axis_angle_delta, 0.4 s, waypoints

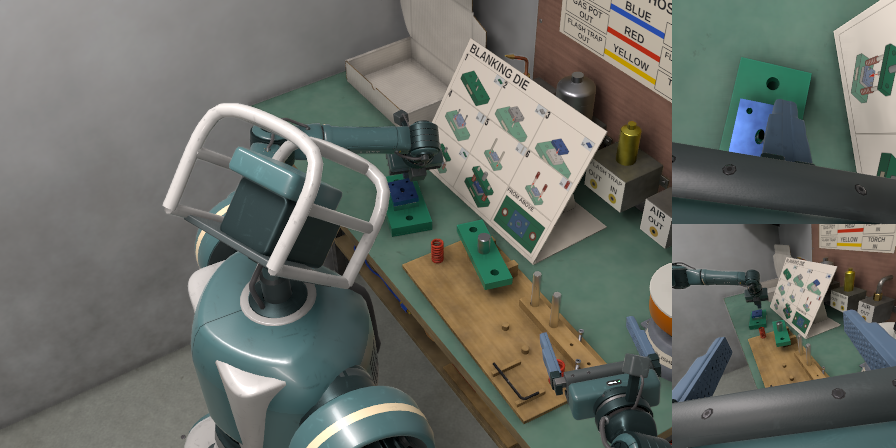R 414 -166 336, 32 95 -7, 94 -31 11, 110. L 488 561 79, 8 56 -83, 97 -22 -5, 0. Base. Camera -130 -765 1275, 23 70 -67, 92 -39 -9

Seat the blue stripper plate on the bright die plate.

right position: 0.0 0.0 0.0; rotation: -0.01 -0.01 1.00 0.2
left position: -0.1 0.0 -0.7; rotation: -0.89 -0.42 -0.15 3.8
base: 0.0 0.0 0.0
